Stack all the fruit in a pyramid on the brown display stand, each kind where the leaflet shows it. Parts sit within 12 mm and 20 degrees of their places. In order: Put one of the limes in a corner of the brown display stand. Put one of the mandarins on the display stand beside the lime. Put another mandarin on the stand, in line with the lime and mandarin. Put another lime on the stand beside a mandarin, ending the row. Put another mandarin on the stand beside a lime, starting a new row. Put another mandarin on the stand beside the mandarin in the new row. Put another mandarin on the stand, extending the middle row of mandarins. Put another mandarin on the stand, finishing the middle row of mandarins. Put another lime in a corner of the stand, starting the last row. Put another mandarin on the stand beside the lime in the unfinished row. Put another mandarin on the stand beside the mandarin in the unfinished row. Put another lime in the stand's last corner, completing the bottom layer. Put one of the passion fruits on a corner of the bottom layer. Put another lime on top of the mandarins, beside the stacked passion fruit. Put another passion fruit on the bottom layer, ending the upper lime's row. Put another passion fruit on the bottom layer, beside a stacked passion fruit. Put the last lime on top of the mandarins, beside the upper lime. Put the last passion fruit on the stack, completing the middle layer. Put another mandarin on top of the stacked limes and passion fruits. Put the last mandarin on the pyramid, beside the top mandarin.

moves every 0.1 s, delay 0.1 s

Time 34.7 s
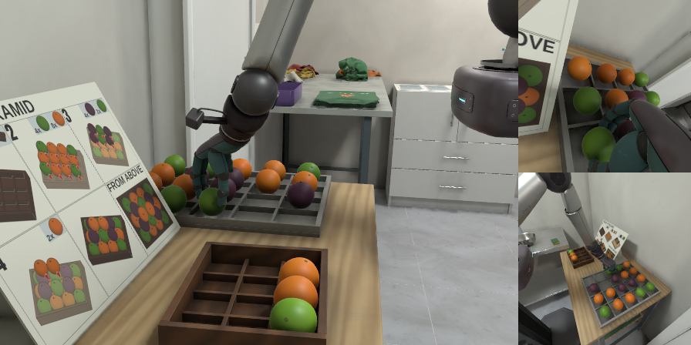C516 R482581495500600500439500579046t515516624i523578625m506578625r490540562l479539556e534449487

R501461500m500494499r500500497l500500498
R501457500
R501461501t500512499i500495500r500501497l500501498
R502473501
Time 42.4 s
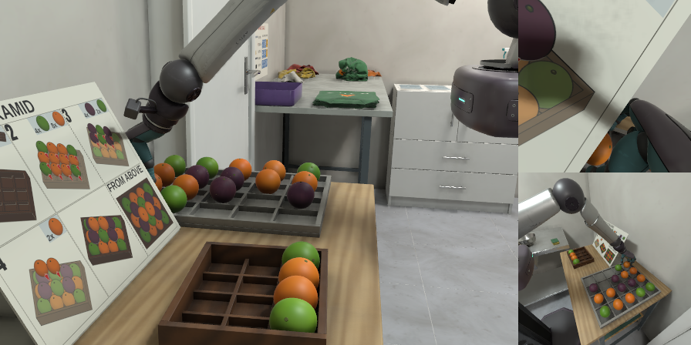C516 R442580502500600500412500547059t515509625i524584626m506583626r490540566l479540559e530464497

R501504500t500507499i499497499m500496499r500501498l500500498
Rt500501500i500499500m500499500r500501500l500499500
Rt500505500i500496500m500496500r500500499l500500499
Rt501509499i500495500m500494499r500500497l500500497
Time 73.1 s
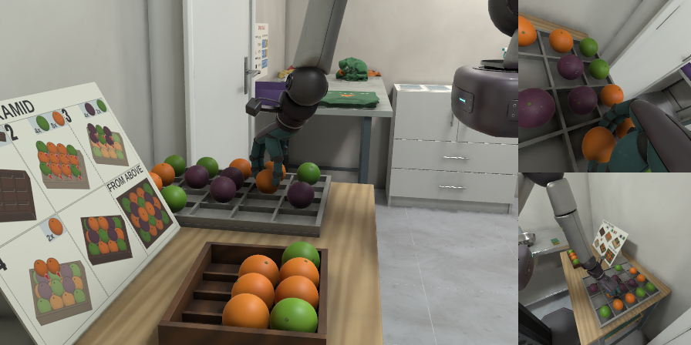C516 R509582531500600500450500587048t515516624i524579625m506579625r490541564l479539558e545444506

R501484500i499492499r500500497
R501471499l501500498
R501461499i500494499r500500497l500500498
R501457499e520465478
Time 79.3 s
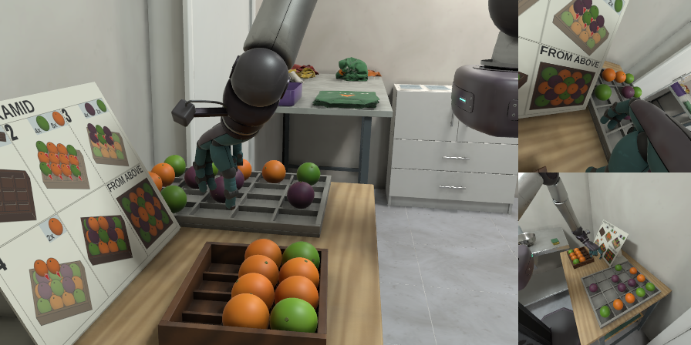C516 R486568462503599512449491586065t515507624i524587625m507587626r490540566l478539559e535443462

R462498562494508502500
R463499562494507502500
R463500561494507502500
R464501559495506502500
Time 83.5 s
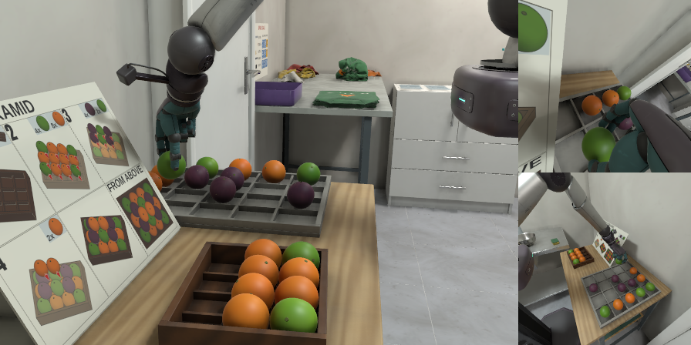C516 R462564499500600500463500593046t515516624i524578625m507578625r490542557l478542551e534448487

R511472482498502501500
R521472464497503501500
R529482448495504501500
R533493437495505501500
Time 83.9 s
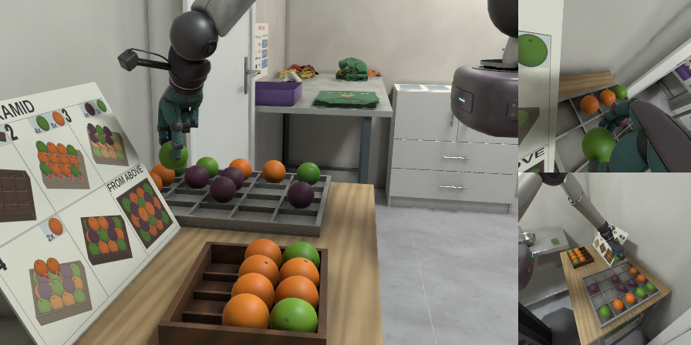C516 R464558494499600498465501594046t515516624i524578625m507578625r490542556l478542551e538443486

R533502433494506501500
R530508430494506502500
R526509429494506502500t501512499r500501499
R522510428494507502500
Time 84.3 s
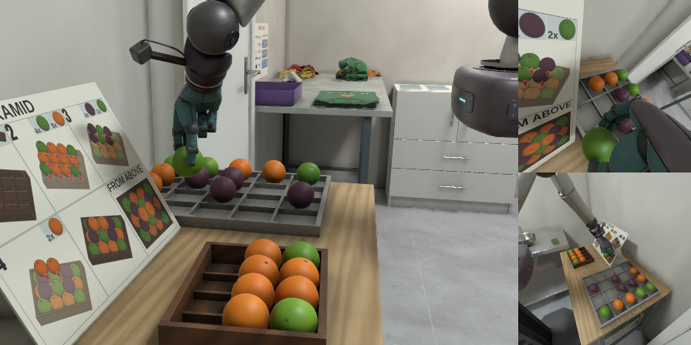C516 R474557473497600493470506595046t515516624i524578625m507578625r490542556l478542551e539438478

R518510426493507502500
R515510426493507502500e491512466
R513511425493506501500e491514464
R512510425493506501500
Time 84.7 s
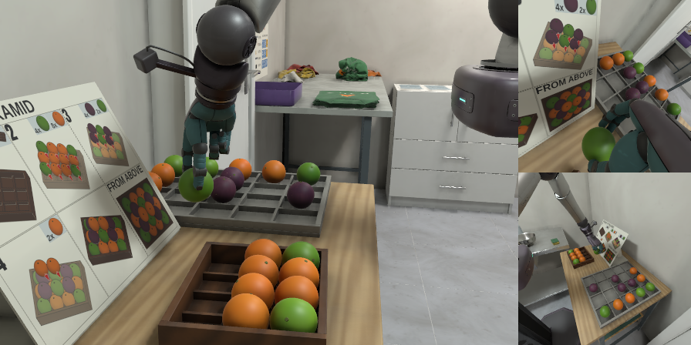C516 R480560450494599486477512597046t515516625i524578625m507578625r490543556l478542551e537440469

R512510425493506501500
R512510426493506502500
R511511425494506502500
R511512426494506502500
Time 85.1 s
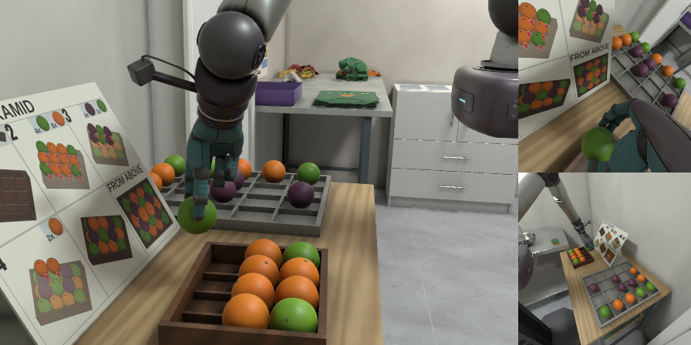C516 R483564425492597479484519597046t515516625i524578625m507578625r490543556l478542551e534446457

R511515429495505502500
R510520435495504502500
R508526449496503501500
R506531466
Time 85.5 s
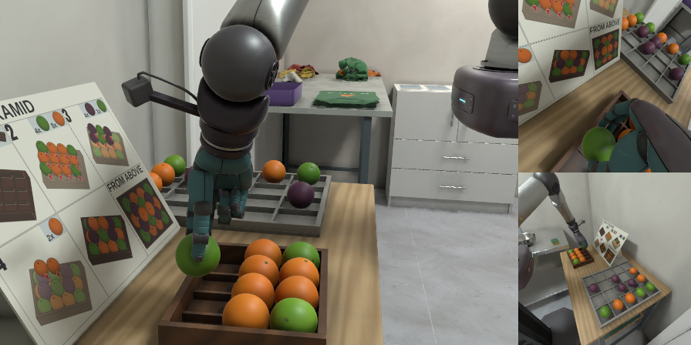C516 R486569402488596475489524596046t515516625i524578625m507578625r490543556l478542551e532454445

R504531482
R502526493
R501518498500500501500t501506499i500498499m500497499
R501510500t500499500i500499500m500499500
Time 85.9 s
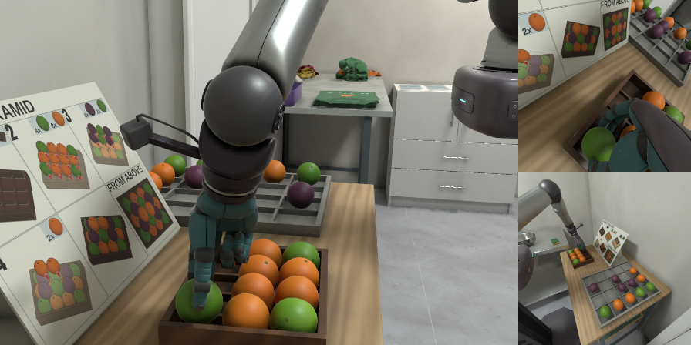C516 R487579393488595473491526596046t515516625i524578625m507578625r490543556l478542551e530463438

Rt500498500i500502500m500502500
R501501501t500496500i500504500m500504500
Rt500494500i500506500m500506500r500499502l500499501
Rm500505500r500498506l501497503
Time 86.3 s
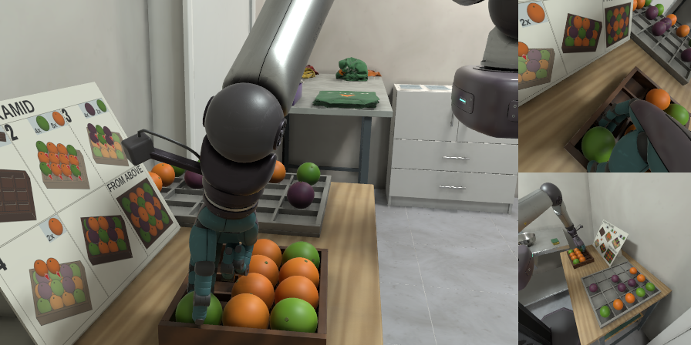C516 R487581393487595473490526596051t515514625i524580625m507581625r490543555l478542551e530465437

Rt500497500i500502500m500502500r500499504l500499504
Rr500497504l500499503
Rr500499505l500499505
Rt500501500
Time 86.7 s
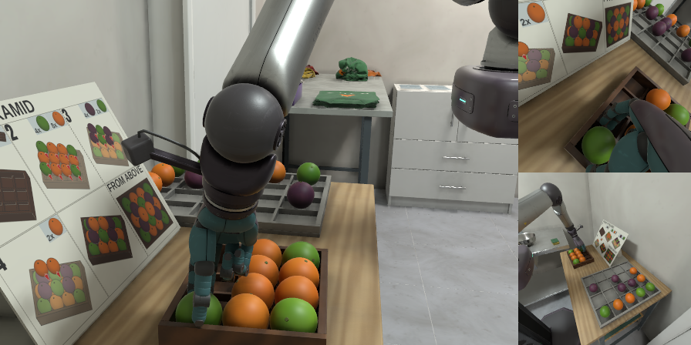C516 R487581393487595473490526596060t515509625i524584625m507585625r490541560l478540554e530465437

Rl501500504
Rr500500502l501500502
hold
hold
R501484502e503489501
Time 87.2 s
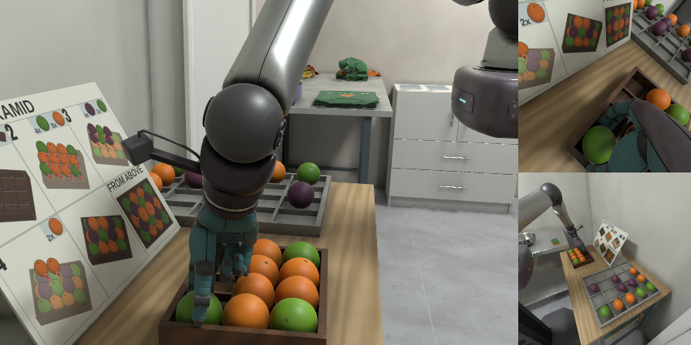C516 R487581393487595473490526596059t515510625i524584625m507585625r490540566l479539559e530465437

R500470506t500497500i500503500m500502500e506478507
R496459522500499500500
R493460541501497499500
R488467559501496499500
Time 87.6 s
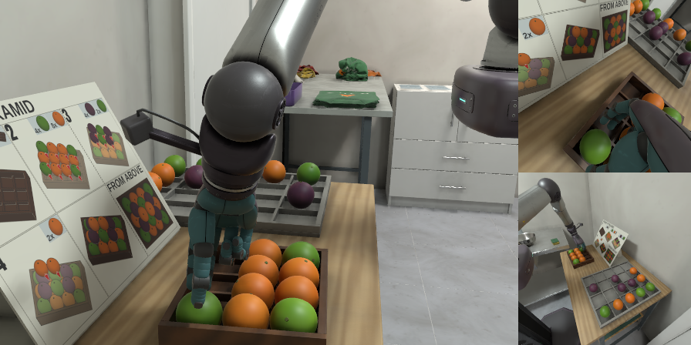C516 R486575394487595473490526596063t515508625i524586625m507586625r490540566l479539560e531460439

R486475569502495498500
R485482574502494498500
R484485575502494498500
R484487576502494498500e506480544
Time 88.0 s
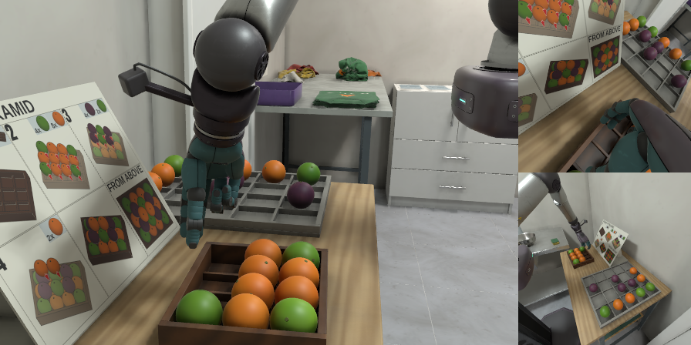C516 R482566414490596474486525596064t515507625i524587625m507586625r490540566l479539560e533450453

R484487576502493498500
R484487576502493498500
R484487576502493498500
R485488576502493498500
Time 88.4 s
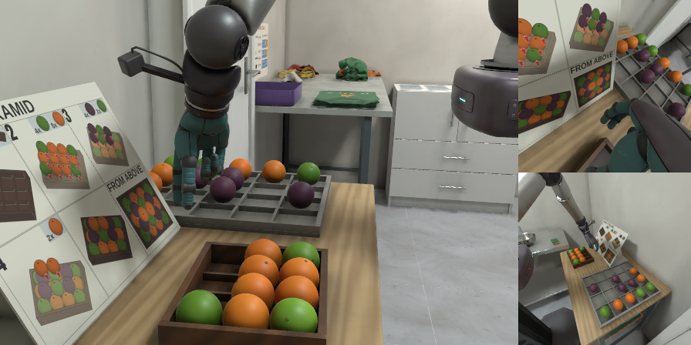C516 R477562438494597475479523595064t515507625i524587625m507586625r490540566l479539560e535443468

R484488576502492499500
R483488576502492499500
R482487575503492499500
R480487575503492498500
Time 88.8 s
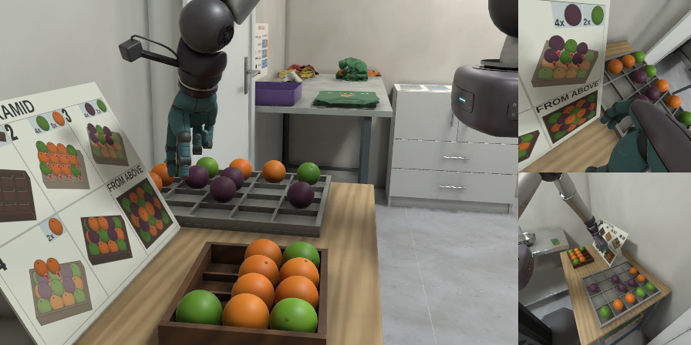C516 R472558462498597477472522593064t515507625i524587625m507586625r490540566l479539560e538441481

R478487574503492498500e507504533
R475488573502493498500
R472488572502493498500
R469488571502493499500
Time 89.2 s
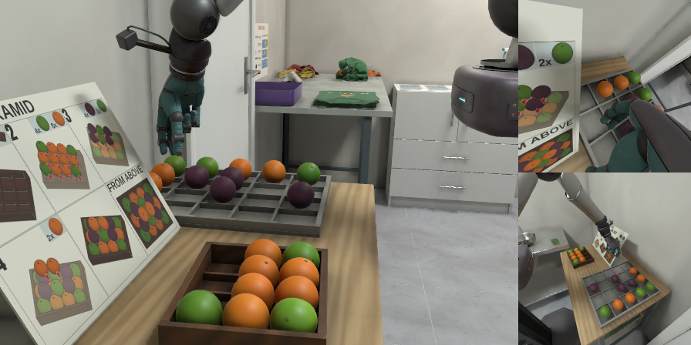C516 R465554485502598480464520591064t515507625i524587625m507586625r490540566l479539560e541441493

R467490569502493499500
R465499567502493499500
R467513563502494499500
R472532552502494499500
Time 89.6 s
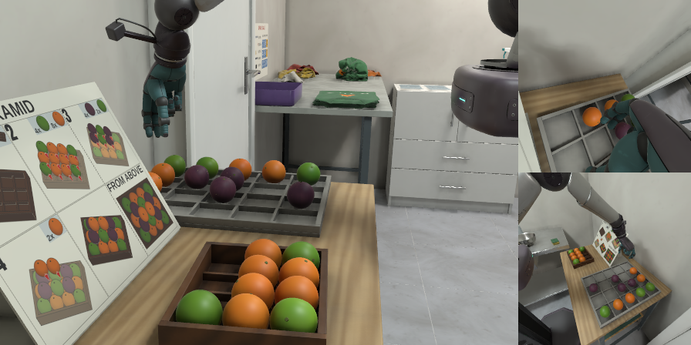C516 R454552508506598482457519588064t515507625i524587625m507586625r490540566l479539560e540448503

R480547538502495499500
R488550522502496499500
R495544511502497500500
R498528503
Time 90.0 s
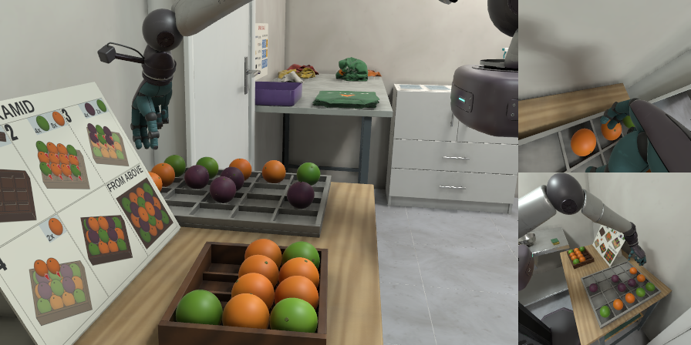C516 R447564522509598484453518586064t515507625i524587625m507586625r490540566l479539560e535464508

hold
hold
hold
hold
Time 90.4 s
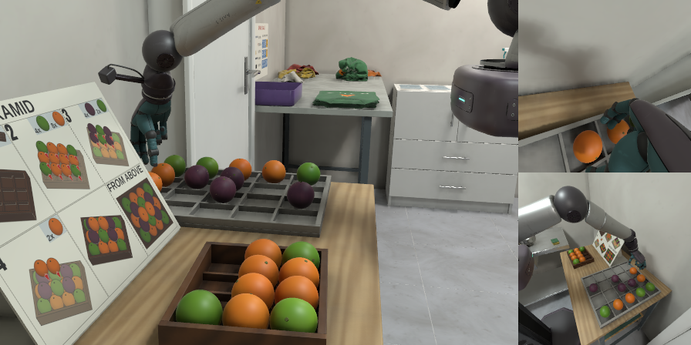C516 R446571523509599485451517586064t515507625i524587625m507586625r490540566l479539560e534469508

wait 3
R501499499
hold
hold
R501509499
R502519499e494513496
R502526500e493518496
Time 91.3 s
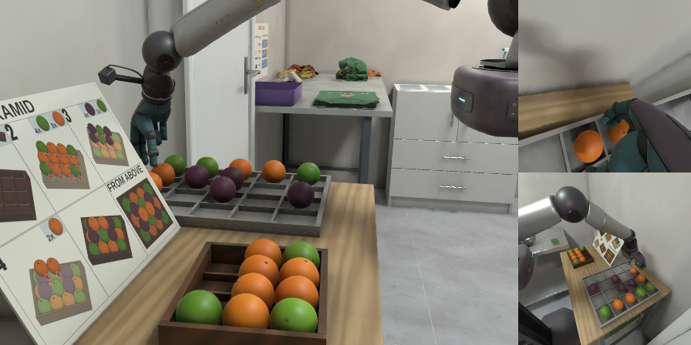C516 R446571523508599485451517586064t515507625i524587625m507586625r490540566l479539560e533469508

R502526500t500504500i500495500m500496500e493518496
R501521500
R501515500
R501508500t500502500m500498500
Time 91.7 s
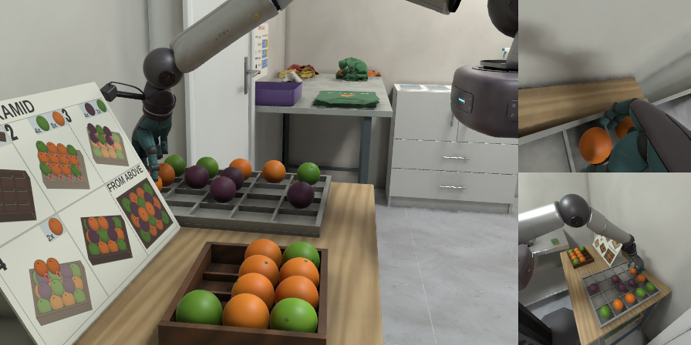C516 R446579523509598485451517586058t515510625i524583625m507584625r490540566l479539560e532474507

Rt500507499i499496500m499496499r500501498l500501498
Rt500501500i500499500m500499500r500501500l500501500
Rt500505500i500496500m500496500r500500499l500500499
Rt500509499i500494499m500494499r500500497l500500497
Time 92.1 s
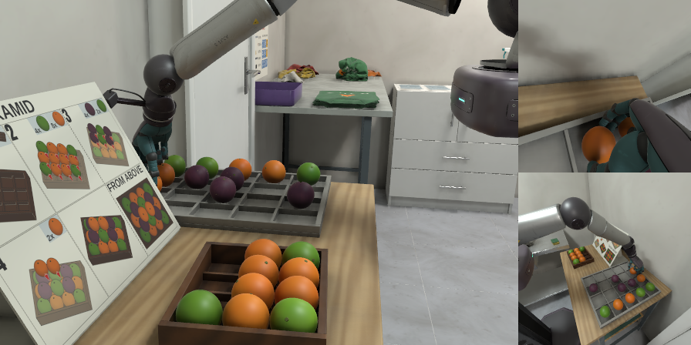C516 R446582523508599485451517586051t516514624i524580625m506581625r490541565l479540558e531475507

R501498499t500511499i499493500m500493499l501500497
R501492499t500511499i499493500m500493499r500500497
R501483500r500500497l501501498
R501470500t501512498i500493499l500500498
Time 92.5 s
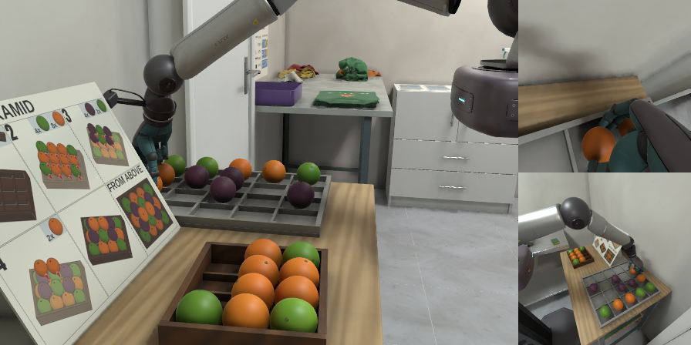C516 R446581523509599485451517586047t515515625i524578626m506578625r490540562l479540556e531475507

R501461500r500500497l500500498
R501457500r500501497l500500498
R501461500
R501473501
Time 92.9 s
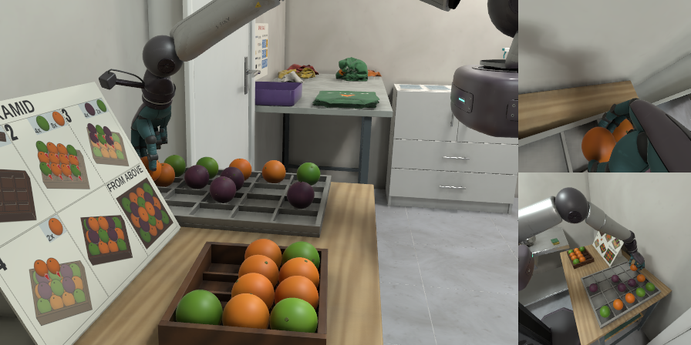C516 R446571523508599485451517586046t515516624i524577625m507578625r491541559l479540553e533468508

R501485500r499501498l500501499
hold
hold
Rr500501499l500501499
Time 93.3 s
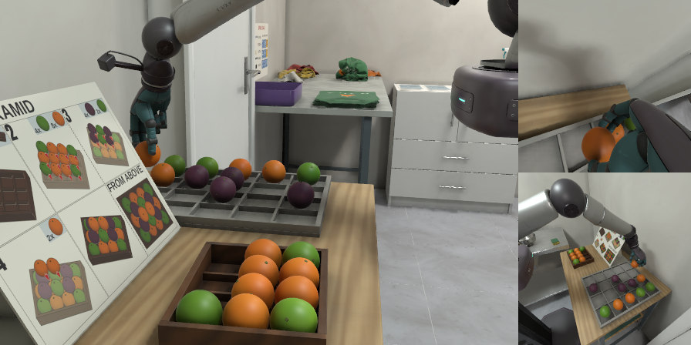C516 R446565523508599485451517586046t515516624i524577625m507578625r490542557l479541552e535464508

hold
R505495496
R512488490500499501500
R523485478501499502500
R536487467502499503500e514456485
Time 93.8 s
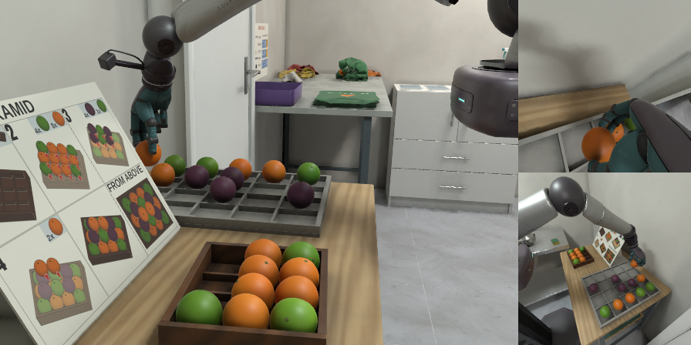C516 R447564522508599485451517586046t515516624i524577625m507578625r490543556l478542551e536463508

R545493456502498503500e514453477
R550498450502498504500e512455470
R550501446502498504500e510461466
R547503443503498505500e507468462
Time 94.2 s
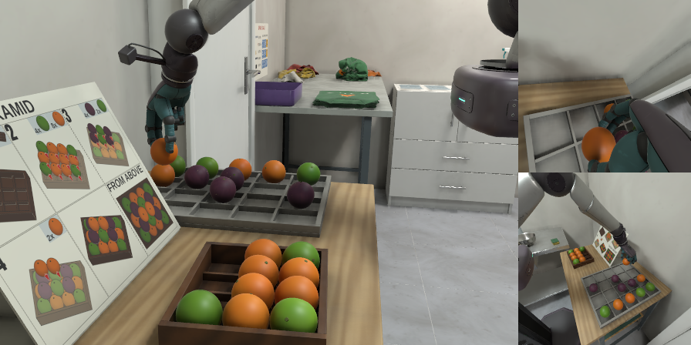C516 R458561510505599487449513585046t515516624i524577625m507578625r490543556l478542551e540448502

R542504440503498505500e503475459
R537504437503498505500
R531504434503498505500
R526504432503498506500
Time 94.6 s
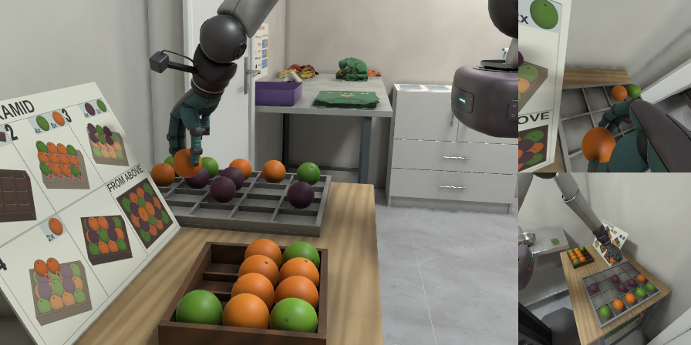C516 R472562491499600491446507584046t515516624i524577625m507578625r490543556l478542551e542439489

R522504430503497506500
R518504429503497506500
R516504429503497506500
R515505429503498505500
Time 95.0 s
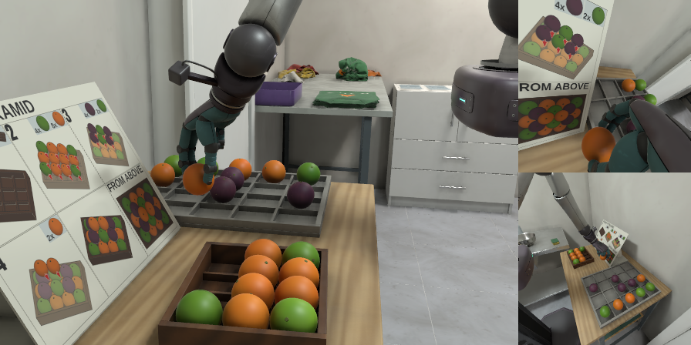C516 R479563469493600494444501583046t515516624i524577625m507578625r490543556l478542551e540437476

R514505429503498505500
R514504428503498505500
R513504429503497506500
R514504428503497506500
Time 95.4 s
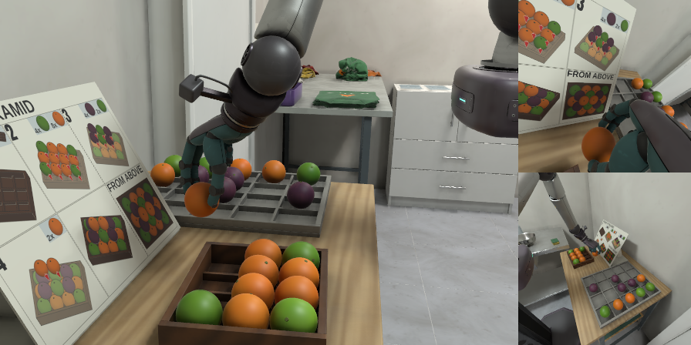C516 R482565446488599498442495581046t515516624i524577625m507578625r490543556l478542551e537440462

R513505429503497505500t502511499i499494499m499494499
R514507430503498505500
R513511434502498504500
R512517441502499504500
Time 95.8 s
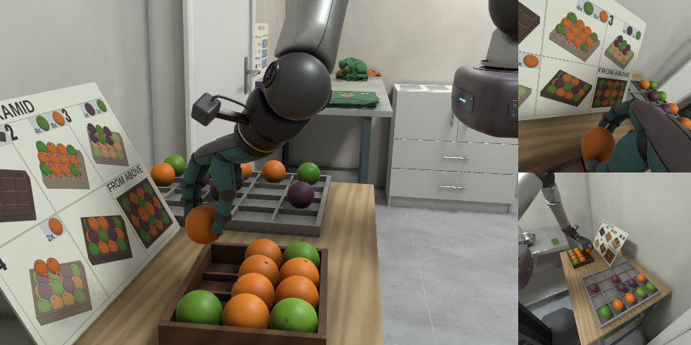C516 R486567424482598501440488579046t516515624i524577625m506577625r490543556l478542551e536446447

R509523455501499503500
R506528472
R503528486
R502524496
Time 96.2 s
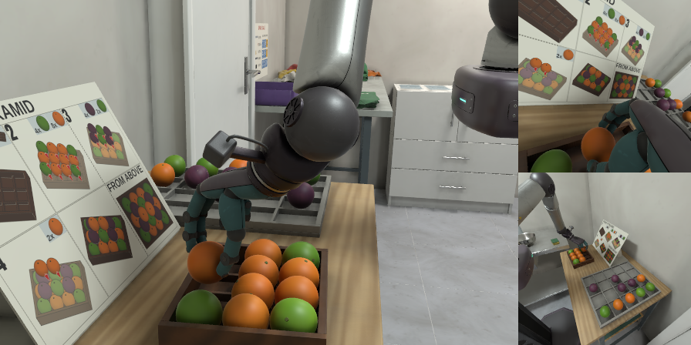C516 R489574407479598503440485578046t516515624i524577625m506577625r490543556l478542551e535456435

R502517499t500506500i500497500m500498500
Rt500499500i500499500m500499500
R501504500t500498500i500502500m500502500
Rt500496500i500504500m500504500
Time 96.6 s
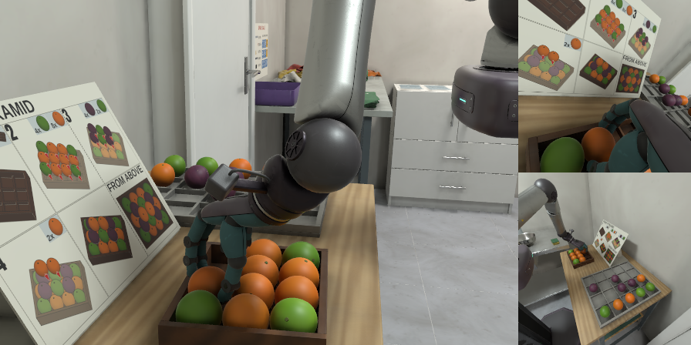C516 R489580406478598503440484578048t516514625i524577625m506577626r490543556l478542551e534462432

Rt500495500i500507500m500507500r500499502l500499501
Rt499497500i500505500r500497503l500500503
Rm500503500r500498506l500499504
Rr500499504l501497504
